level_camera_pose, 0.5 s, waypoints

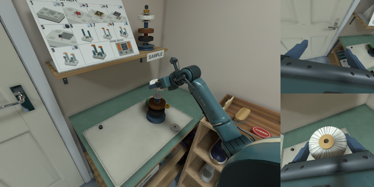R 100 312 585, -45 58 68, 84 0 55, 97. L -530 124 9, -24 48 85, 95 -5 30, 110. Base. Head -27 32. Camera 552, 0 53 85, 100 0 0
R525578396455558568584500555097 L368531252476548585595495530110 B500500500 E500500

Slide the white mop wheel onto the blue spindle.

R525583396455556569584500555087
